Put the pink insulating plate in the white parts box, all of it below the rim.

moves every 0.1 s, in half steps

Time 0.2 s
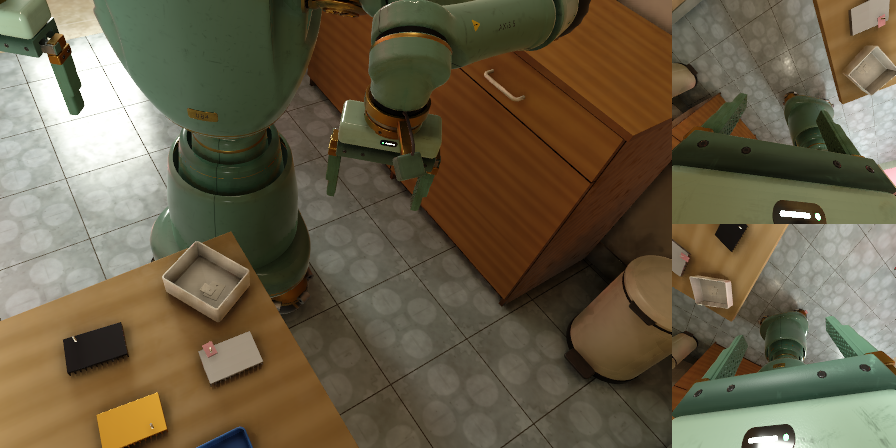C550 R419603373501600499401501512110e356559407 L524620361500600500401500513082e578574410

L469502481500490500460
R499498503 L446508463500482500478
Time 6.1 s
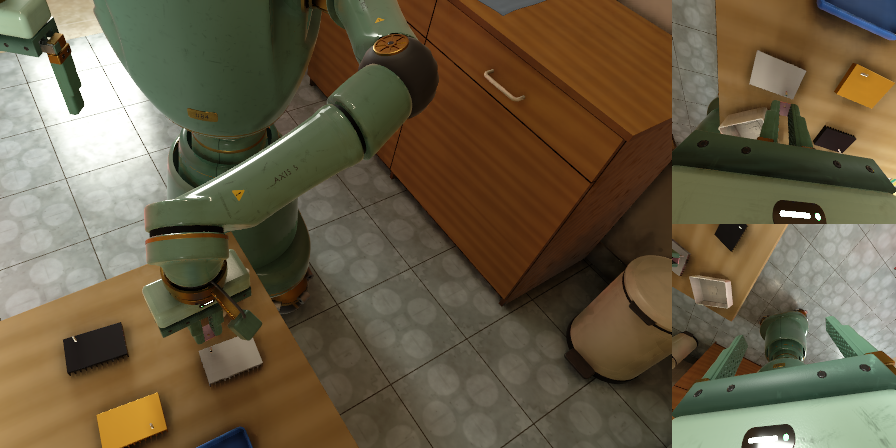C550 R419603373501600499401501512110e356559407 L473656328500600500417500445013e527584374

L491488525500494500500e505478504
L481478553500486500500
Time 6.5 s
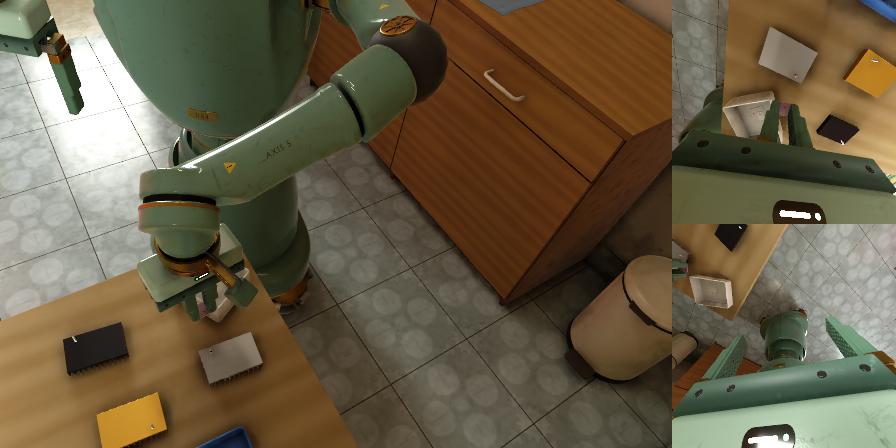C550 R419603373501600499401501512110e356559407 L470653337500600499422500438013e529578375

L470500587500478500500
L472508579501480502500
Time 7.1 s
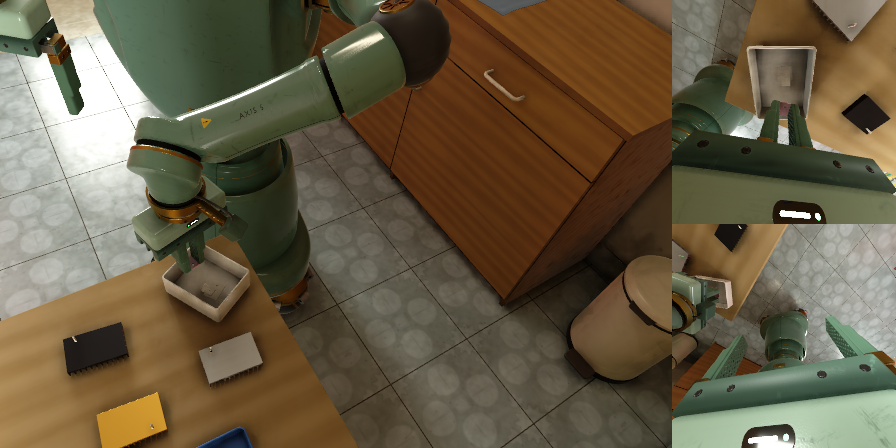C550 R419603373501600500401501512110e356559407 L464657355500600500433500425013e528573376

hold
hold
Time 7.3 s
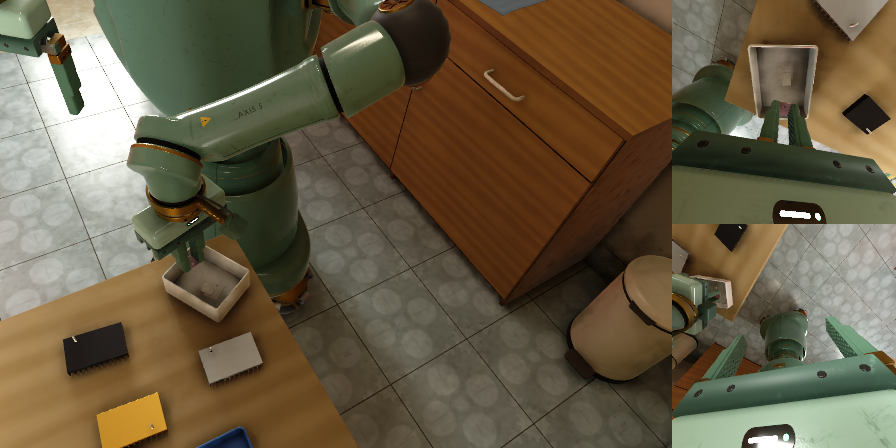C550 R419603373501600499401501512110e356559407 L464657355500600499434500425013e527573376

L503518501
L504538503
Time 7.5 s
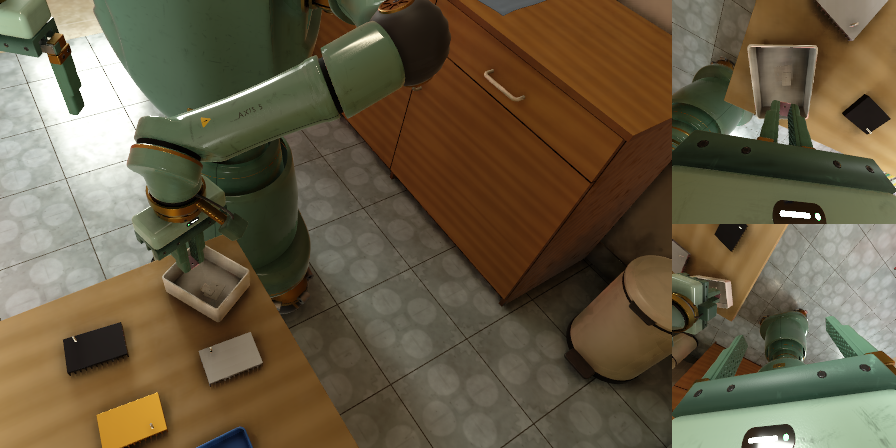C550 R419603373501600499401501512110e356559407 L464658355500600499434500425013e527574376

L504548503
L503546501
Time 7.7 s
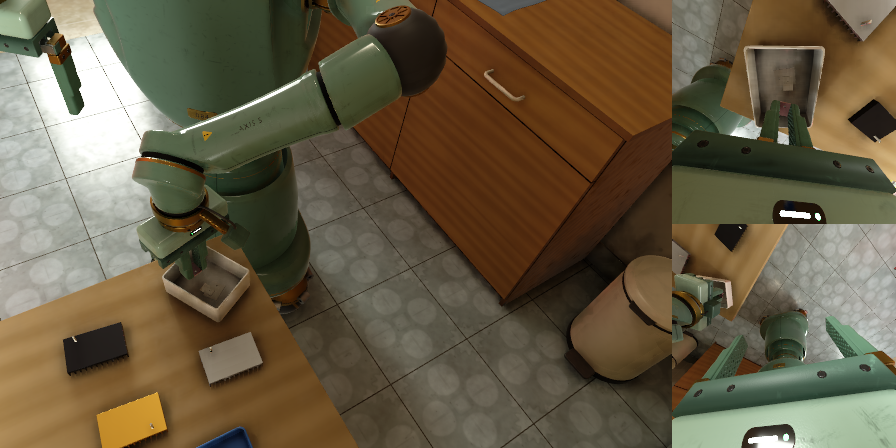C550 R419603373501600499401501512110e356559407 L464663355500600500434500425013e527577375

L501536502
L501524502
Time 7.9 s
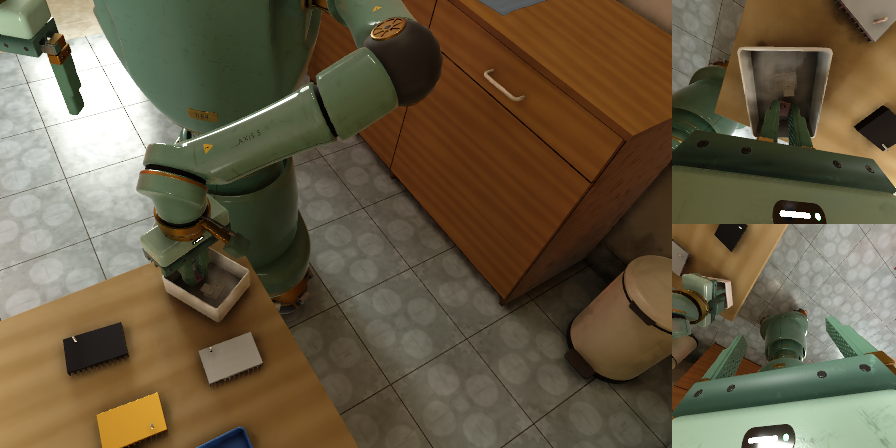C550 R419603373501600499401501512110e356559407 L464667356500600500434500425013e527579375

hold
L500502500
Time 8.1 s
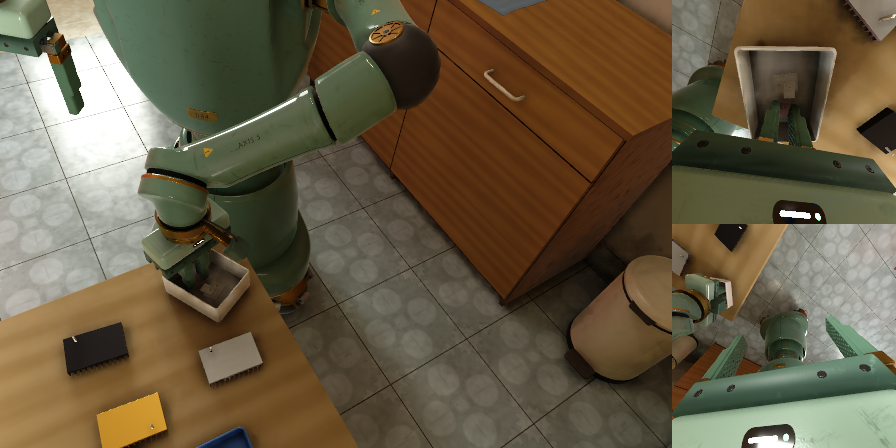C550 R419603373501600499401501512110e356559407 L464668356500600499434500425013e527580375

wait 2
L500500500
L500498500500500500510
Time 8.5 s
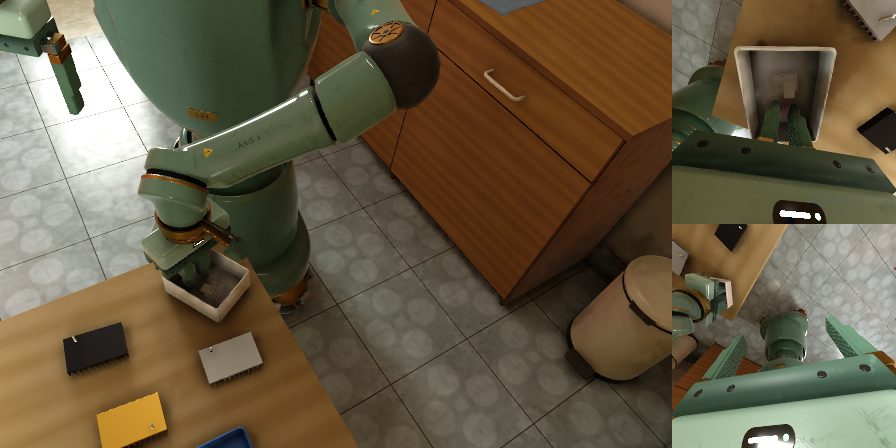C550 R419603373501600499401501512110e356559407 L464668356500600500434500425013e526580375

L500498500500500500507
hold
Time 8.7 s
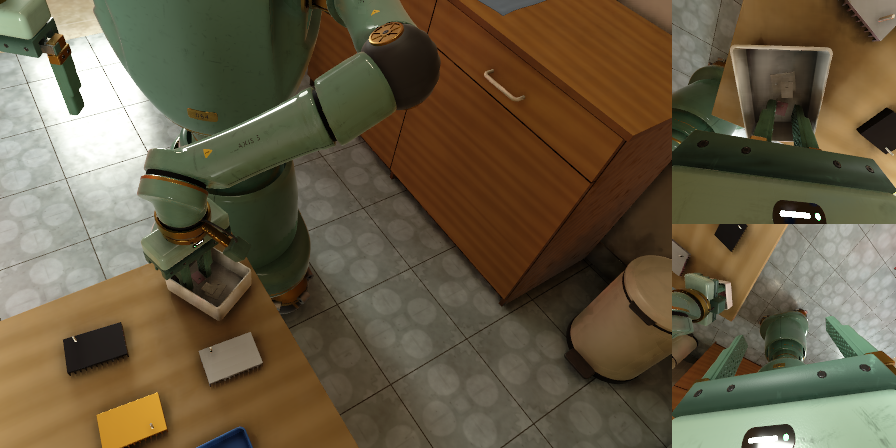C550 R419603373501600500401501512110e356559407 L464668355500600500434500425020e526580375

L501498502
L501494502
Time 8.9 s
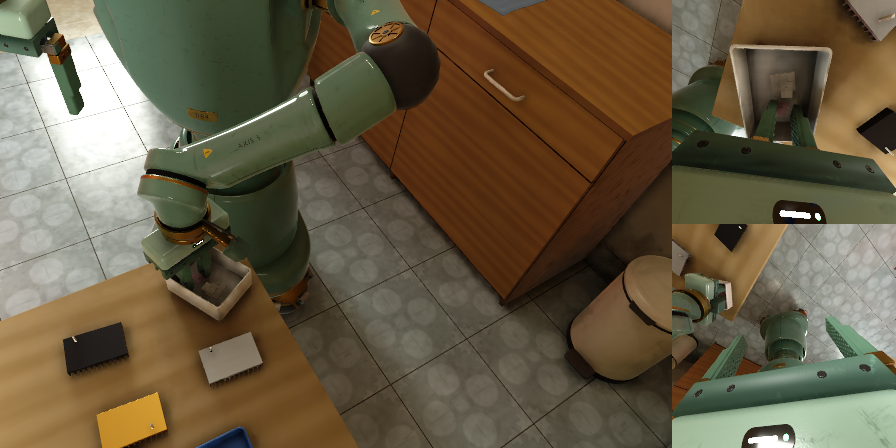C550 R419603373501600499401501512110e356559407 L464668356500600500434500425020e526580375

L501480502
L500458500
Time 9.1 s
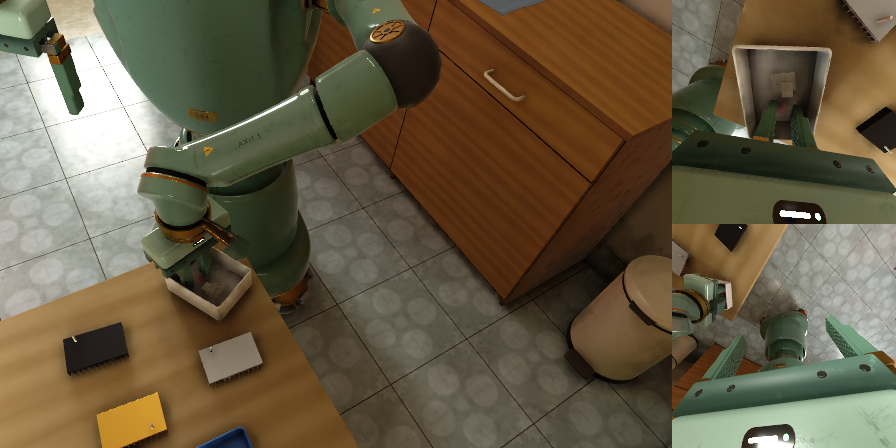C550 R419603373501600499401501512110e356559407 L464667356500600500434500425020e527579375

L498428501
L499408503500500500540
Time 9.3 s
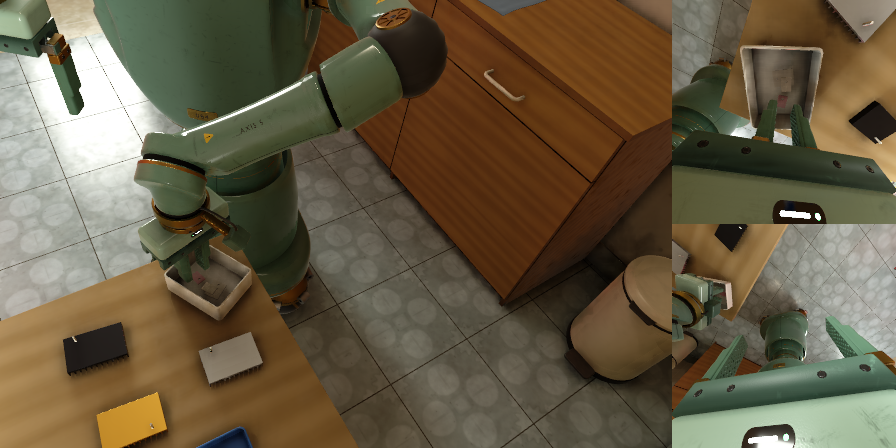C550 R419603373501600499401501512110e356559407 L464660355500600500434500425020e528575376

L499404503
L499416503
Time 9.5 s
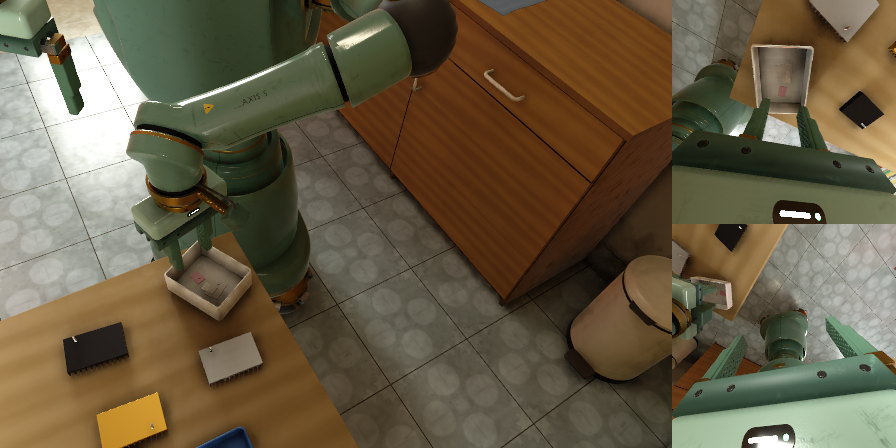C550 R419603373501600499401501512110e356559407 L464650356500600499434499425054e529569378

L501450502
hold
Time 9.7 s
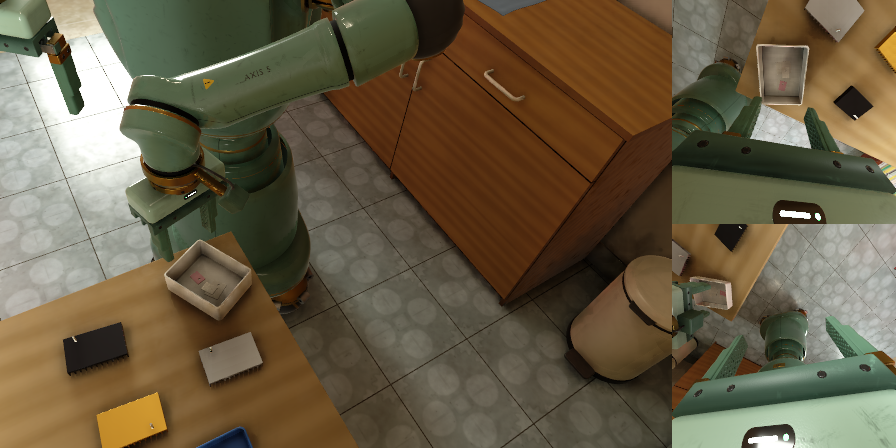C550 R419603373501600499401501512110e356559407 L464644356500600499434499425060e530566379

L500498500
hold
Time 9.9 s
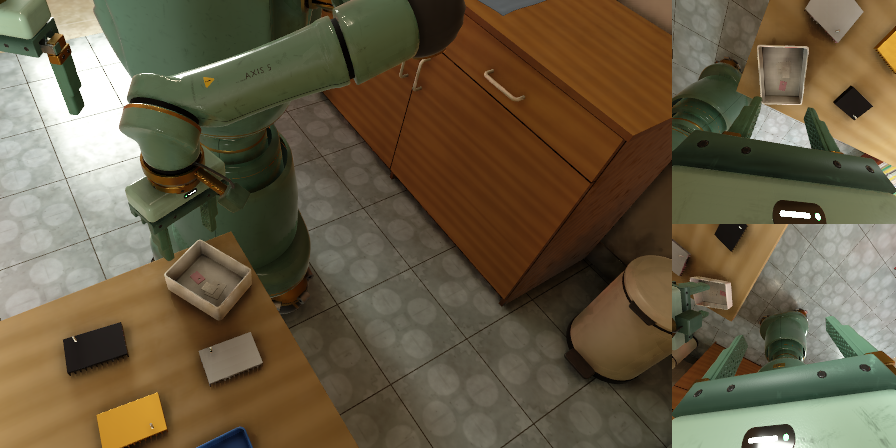C550 R419603373501600500401501512110e356559407 L464644356500600500434500425060e530566379

hold
hold
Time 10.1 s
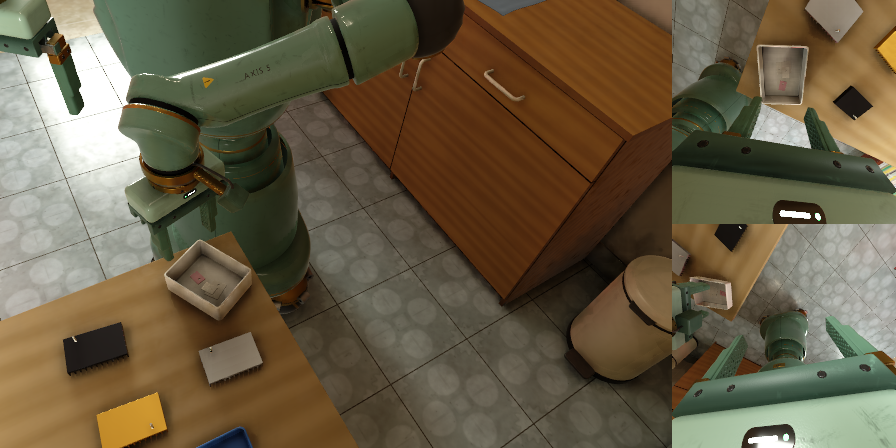C550 R419603373501600499401501512110e356559407 L464644356500600500434500425060e529566379

hold
hold
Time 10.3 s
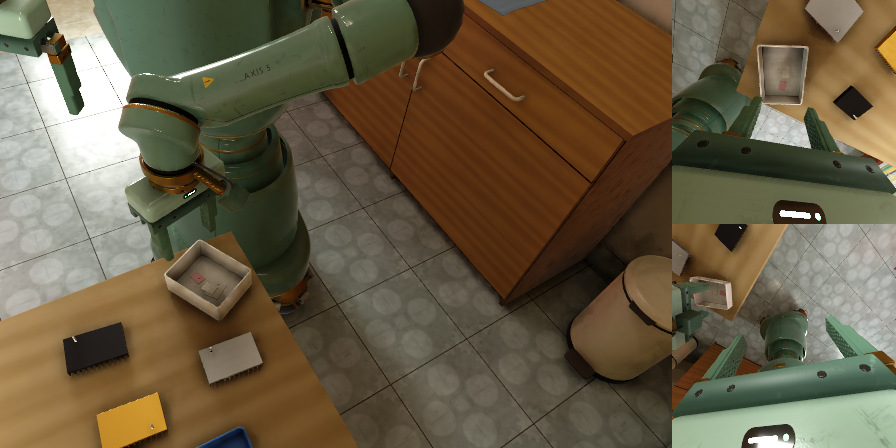C550 R419603373501600499401501512110e356559407 L464644356500600500434500425060e529566379

hold
hold
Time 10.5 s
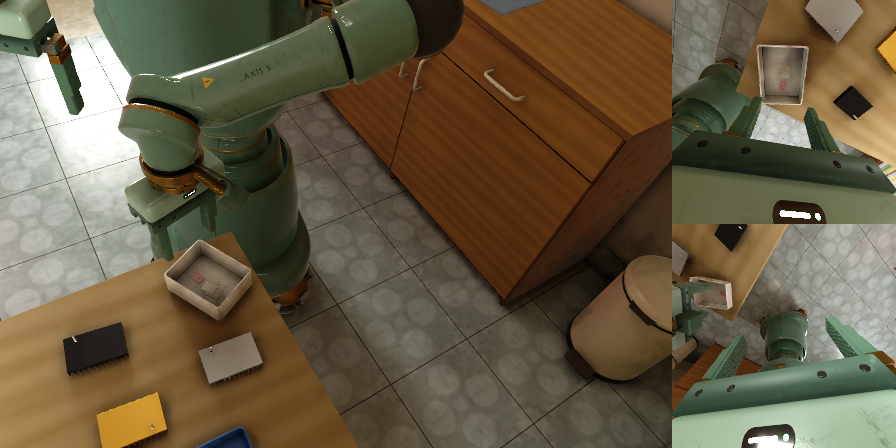C550 R419603373501600499401501512110e356559407 L464644356500600500434500425060e529566379

hold
hold
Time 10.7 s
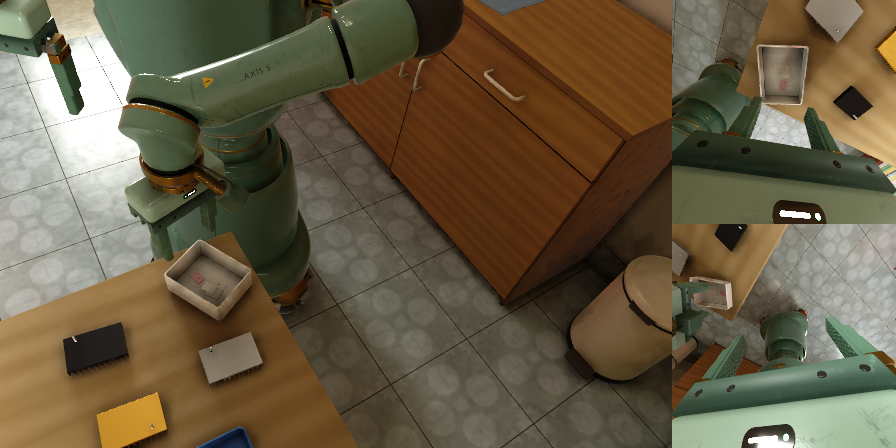C550 R419603373501600499401501512110e356559407 L464644356500600500434500425060e529566379

done
